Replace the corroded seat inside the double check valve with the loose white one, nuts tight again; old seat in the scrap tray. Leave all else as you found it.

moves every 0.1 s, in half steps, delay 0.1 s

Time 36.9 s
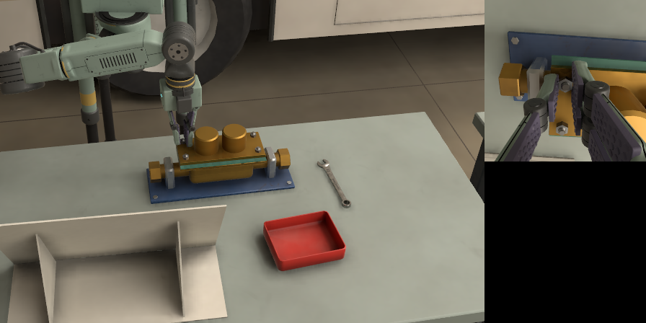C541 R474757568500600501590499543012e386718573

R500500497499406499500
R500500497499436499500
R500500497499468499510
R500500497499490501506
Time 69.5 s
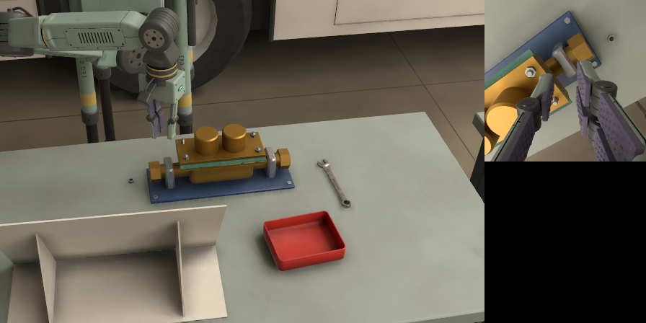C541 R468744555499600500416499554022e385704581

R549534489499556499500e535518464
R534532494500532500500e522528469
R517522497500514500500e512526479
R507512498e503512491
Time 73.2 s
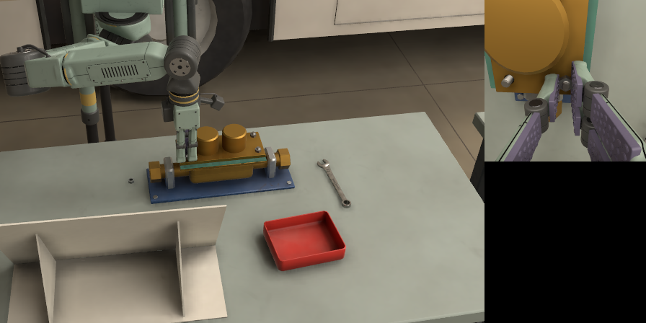C541 R476757554500600500542500409011e390719570

R500498497500386500500e499490504
R500498497500386500500e501502499
R501498499499388499500e497496503
R501498499499384499500e500506497
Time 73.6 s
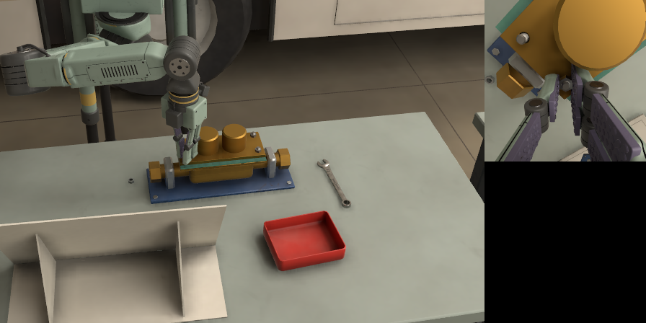C541 R476757554500600501595500468011e390719570

R501498499499386499500e500500500
R501498499500388500500e500498500
R500498500500390500500e499490504
R500498500500400500500
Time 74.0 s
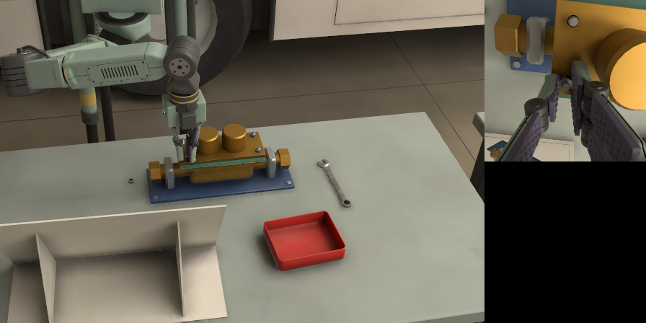C541 R476757554500600501588500547011e390718570

R500498500500434500500e501510496
R500498500500468500510
R500498500500490500507
hold
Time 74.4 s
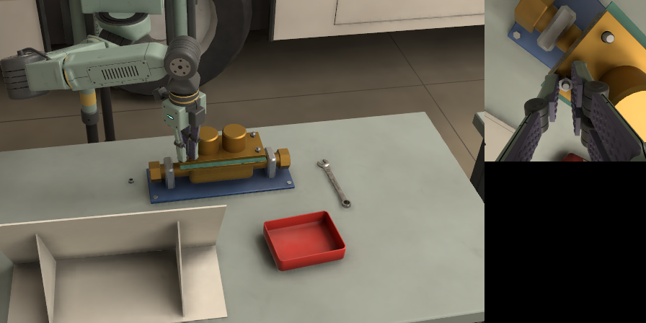C541 R476757554500600500562500579015e391720569

hold
R500502500500508500500
R500500500500544500500
R500500500500586500500
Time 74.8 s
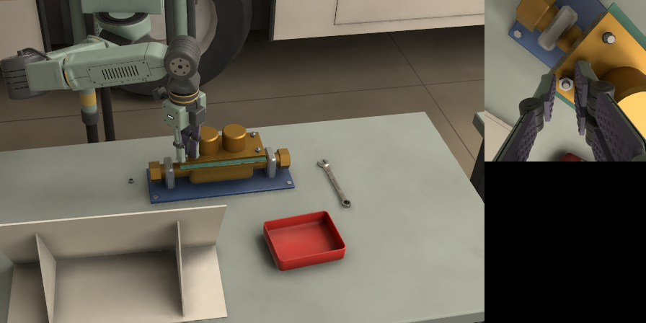C541 R476757554500600500566500575018e390719570

R500500500500608500500
R500500500500610500500e493450527
R500500500500612500500e496466518
R500500500500614500500e497482511
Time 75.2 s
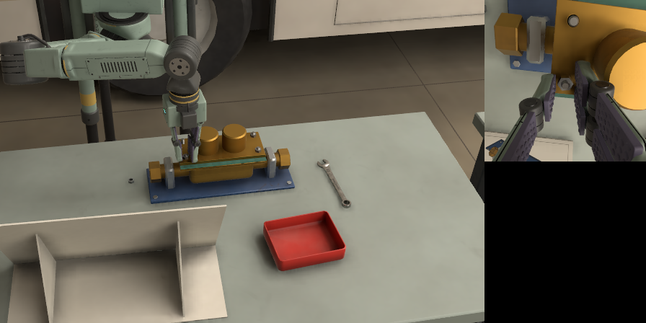C541 R476757554500600500599500511018e389710574

R500500500500614500500e499504499
R500500500500614500500e499502499
R500500500500612500500e499504499
R500500500500612500500e500506497
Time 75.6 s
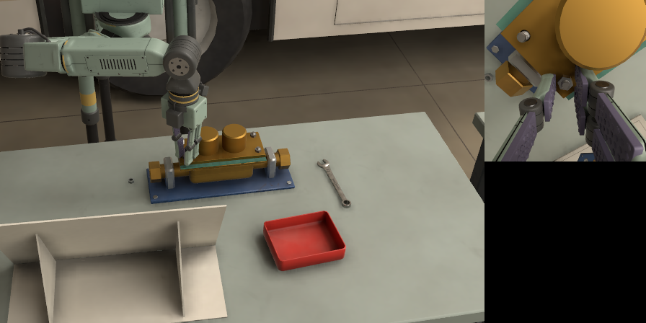C541 R476757554500600500576500435018e389710574

R500500500500612500500e500500500
R500500500500612500500e500504497
R500500500500614500500e500494503
R500500500500614500500e501498501
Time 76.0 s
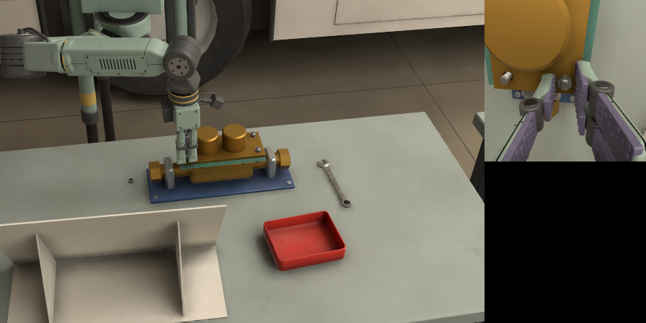C541 R476757554500600500507500400018e389710574

R500500500500614500500e500496503
R500500500500614500500e501502499
R500500500500612500500e501506496
R500500500500614500500e501502499
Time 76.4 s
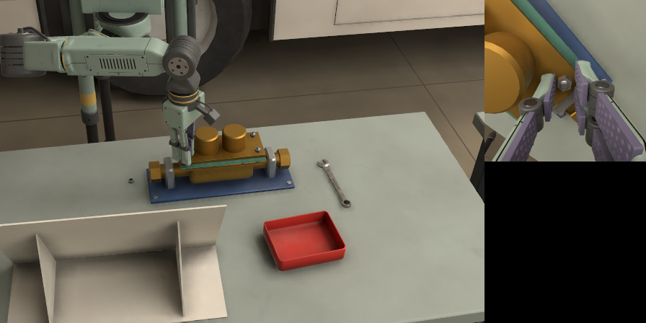C541 R476757554500600500432500426018e389710574

R500500500500612500500e503504497
R500498500500614500500e501492504
R500500500500614500500e501498501
R500500500500612500500e501496501
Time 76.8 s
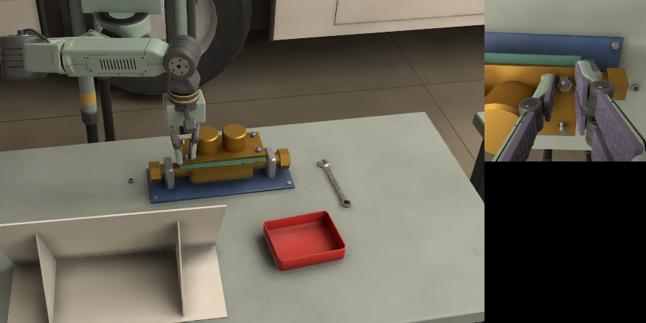C541 R476757554500600500400500497018e389710575

R500500500500614500500e500504497
R500500500500614500500e501504496
R500500500500612500500e500500500
R500500500500604500489
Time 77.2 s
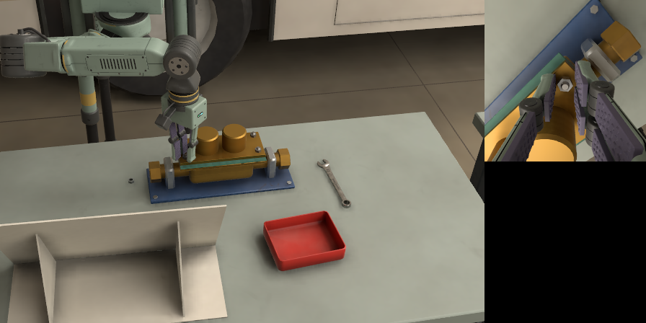C541 R476757554500600500429500570018e389710574

R500500500500570500500
R500500500500528500500
hold
hold
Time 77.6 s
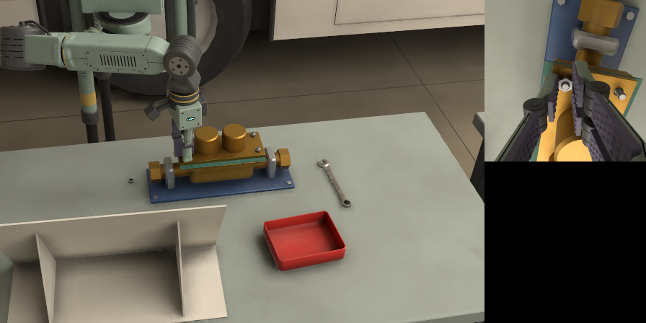C541 R476757554500600500463500593012e389707576

R500500500500454500500
R500500500500410500500
R500500500501390499500e504556470
R500500500500388500500
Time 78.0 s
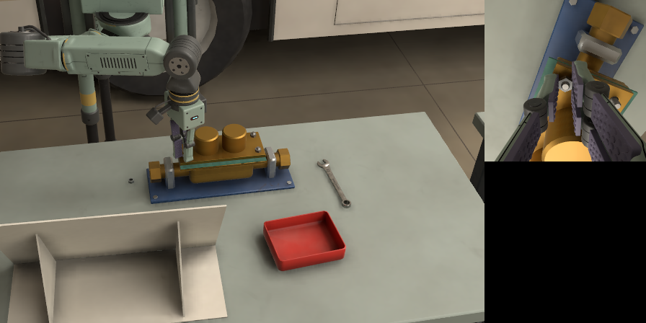C541 R476757554500600500430500571012e390713573

R500500500500386500500
R500500500500388500500e503518491
R500500500500388500500e501504499
R500500500500386500500e499498501
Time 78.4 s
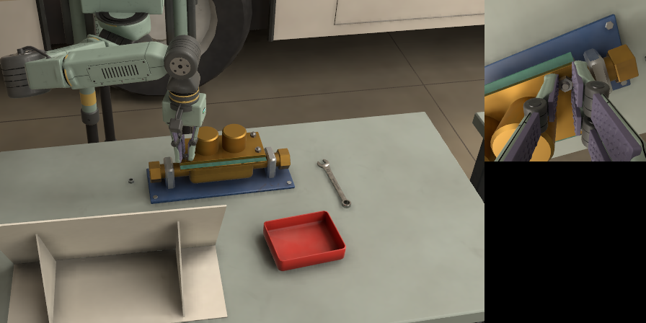C541 R476757554500600500400500499012e390719570

R500500500500386500500e499492504
R499500501500388500500e499496501
R497500500500386500500e499498501
R499500499500388500500e501502499
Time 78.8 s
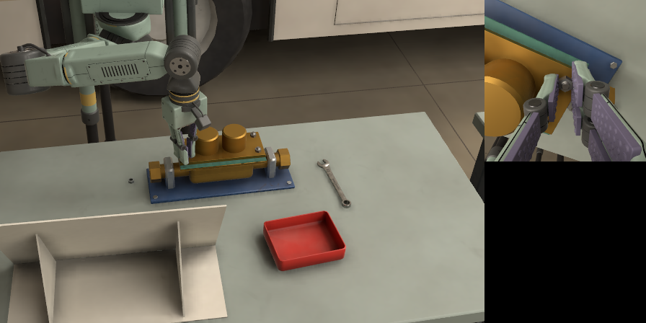C541 R477757554500600500432500427012e390718570

R499500499500388500500e500500500
R499500499500386500500e501504499
R499500499500386500500e500500500
R499500499500388500500e500502500
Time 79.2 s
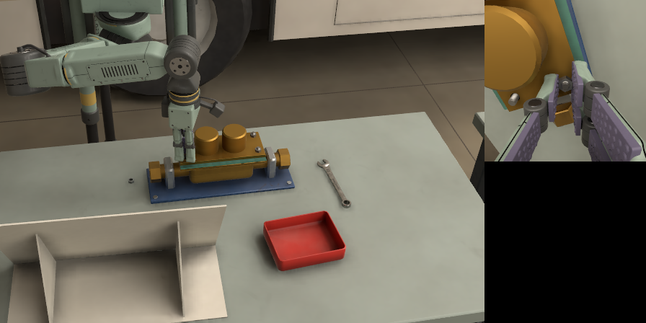C541 R477757554500600500506500400012e390719570

R499500499499386499500e499492504
R499500499499388499500e499506499
R499500499500388500500e499496501
R499500499499388501500e503504497
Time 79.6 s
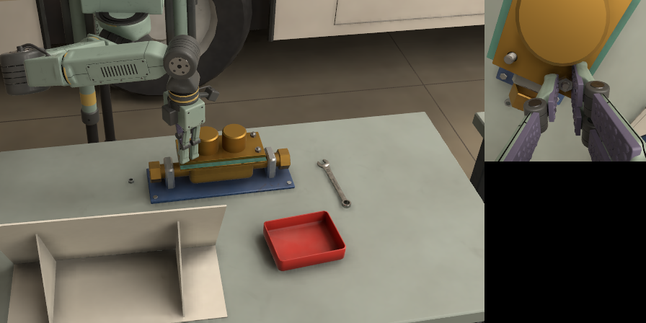C541 R476757554501600500576500435012e390718570

R500500497497388500500e501496501
R500500497500386500500e500500500
R500500497500386500500e497494503
R500500497500386500500e499504499
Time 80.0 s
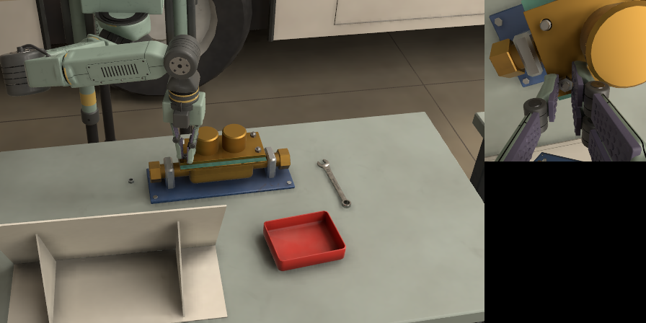C541 R476757554500600501600500509012e390718570

R500500497499390499500e497496503
R500500497499400499500
R501500499499434499500
R501500499500470500510
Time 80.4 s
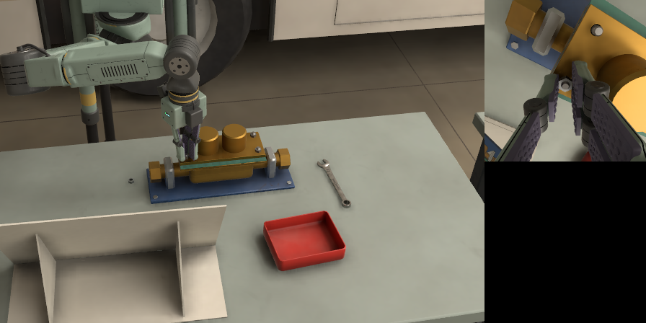C541 R476757554500600500568500574012e390720569

R501500499500490500506
hold
hold
R500500500500508500500
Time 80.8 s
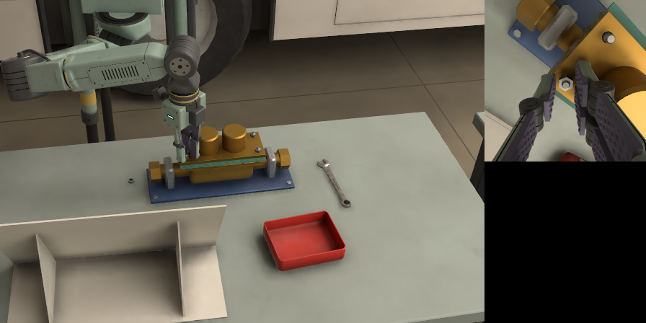C541 R476757554500600500562500579018e391721569

R500500500500544500500
R500500500500586500500e492460520
R500498500500608500500
R500500500500612500500
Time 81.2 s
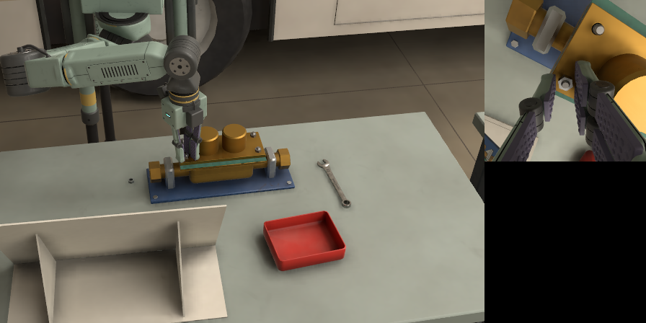C541 R476757554500600500588500548018e390714572

R500500500500614500500e496468518
R500500500500614500500e497482511
R500500500500614500500e500500500
R500500500500614500500e499502499
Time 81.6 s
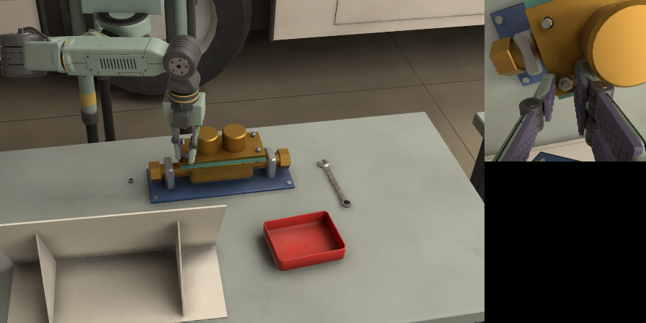C541 R476757554500600500596500470018e389710575

R500500500500612500500e499504499
R500500500500612500500e500504497
R500500500500612500500e500500500
R500500500500612500500e500504497
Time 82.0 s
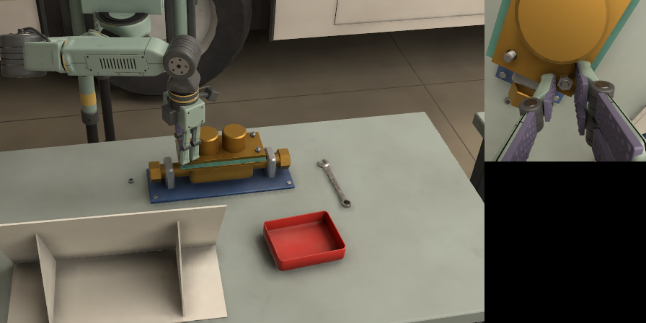C541 R476757554500600500546500411018e389710574

R500500500500614500500e500494503
R500500500500614500500e500500500
R500500500500614500500e500496503
R500500500500612500500e500502500
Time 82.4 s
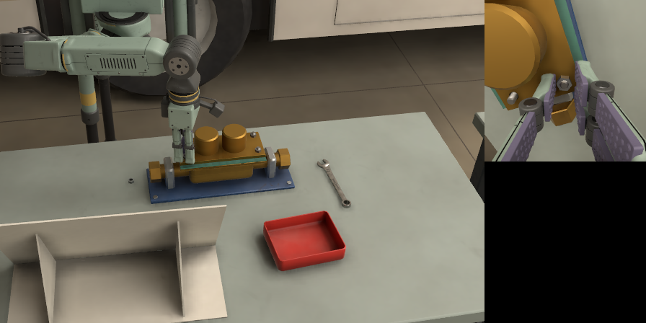C541 R476757554500600500467500406018e389710574

R500500500500614500500e500504497
R500500500500614500500e500500500
R500500500500612500500e500504497
R500500500500612500500e500494503
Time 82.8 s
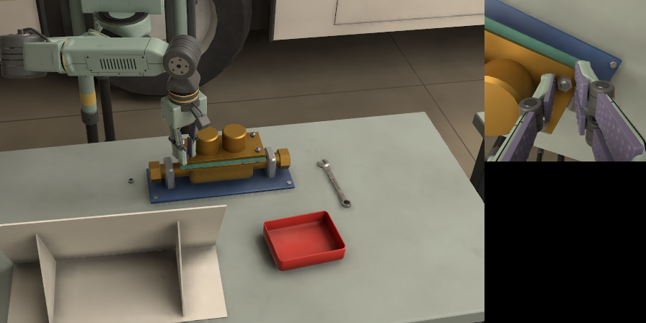C541 R476757554500600500409500458018e389710574

R500500500500612500500e500500500
R500500500500614500500e500496503
R500500500500614500500e501502499
R500500500500612500500e501502499
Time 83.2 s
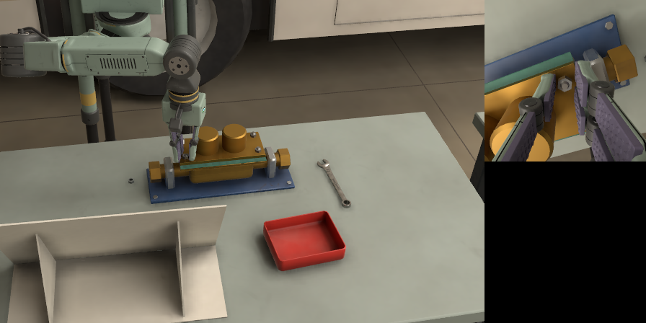C541 R476757554500600500407500538018e389710575

R500500500500610500500e500500500
R500500500500604500489
R500500500500568500500
hold
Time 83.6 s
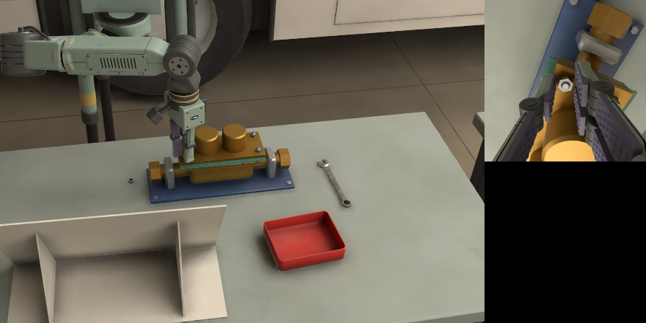C541 R476757554500600500457500590014e389707576

R500500500501506499500
hold
hold
R500498500500454500500
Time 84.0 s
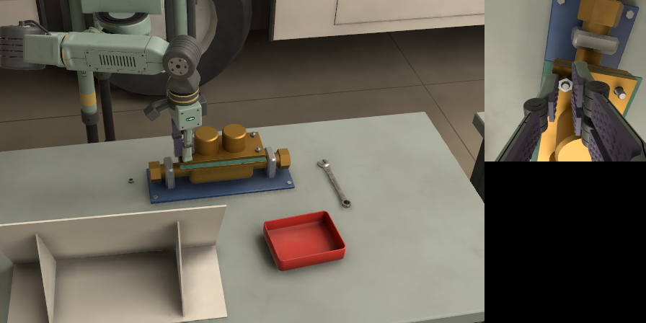C541 R476757554500600500463500593012e389707576

R500498500500410500500e502544475
R500498500500390500500
R500498500500386500500
R500498500500388500500
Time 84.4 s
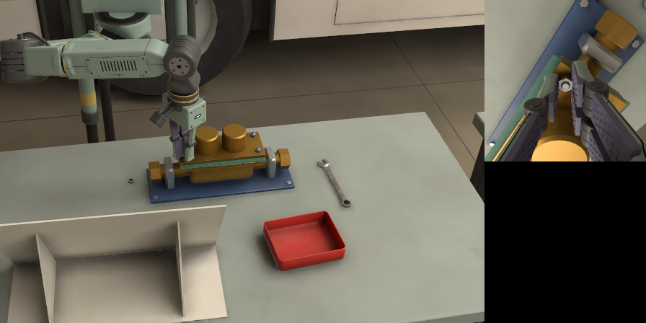C541 R476757554500600500416500555012e390716571

R500498500500388500500e503518491
R500498500500388500500e500506497
R500498500499390499500e497498503
R499498499500386500500e499492504
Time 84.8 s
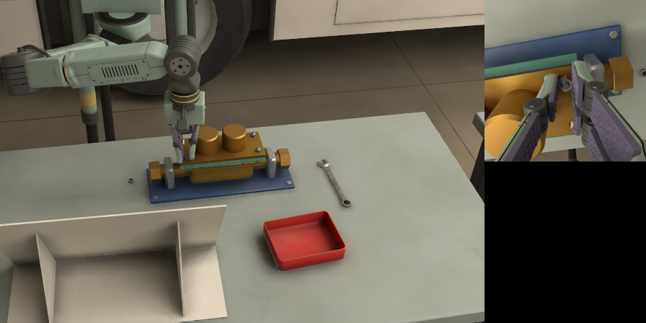C541 R476757554500600500402500479012e390719570

R499498499500386500500e497496503
R499498499500386500500e499498501
R499498499499386499500e499504499
R499498499499388499500e499500501
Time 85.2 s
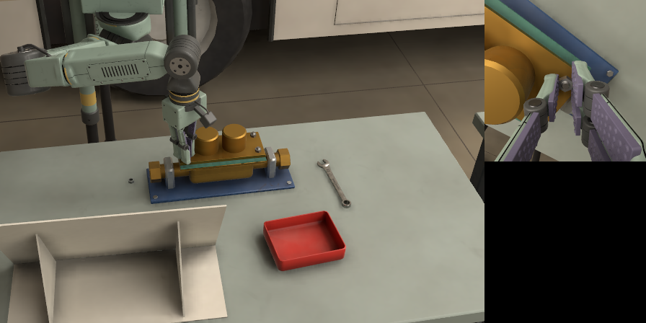C541 R476757554500600500448500414012e390718570

R499498499500388500500e501502499
R499500499499388501500e503498500
R499500499499390501500e501500499
R499500499499388499500e499492504
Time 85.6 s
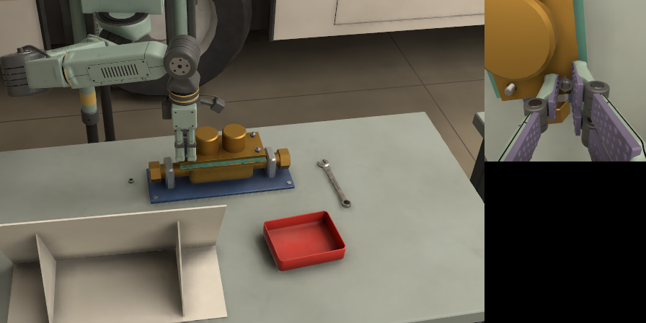C541 R476757554500600500525500403012e390718570

R499500499500386500500e500500500
R499500499500386500500e501496501
R500500497500386500500e503504497
R500500497499388499500e499498501
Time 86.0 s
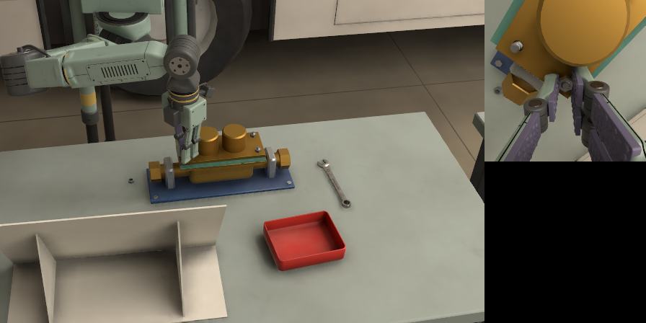C541 R476757554500600501587500452012e390718570

R500500497499386499500e500500500
R500500497499388499500e500494503
R501498499500390500500e501502499
R501500499499392499500e501496501
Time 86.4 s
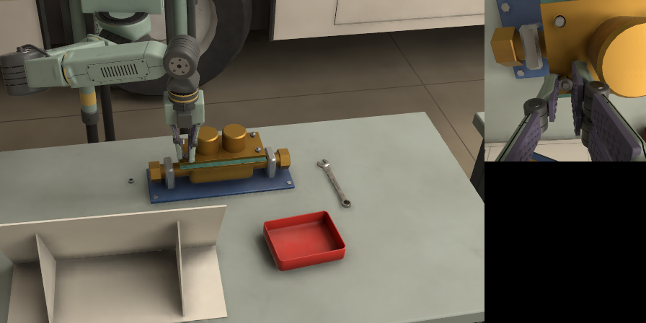C541 R476757554500600501596499529012e390718570

R501500499499400499500
R501500499499434499500
R501500499500468500510
R500500500500490500506
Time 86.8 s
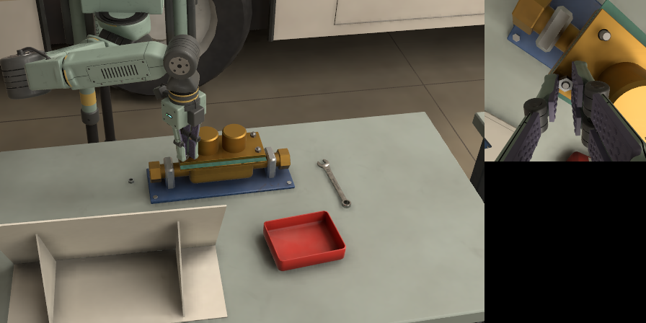C541 R476757554500600500563499577012e391720569

R500500500
hold
R500500500500508500500
R500500500500546500500
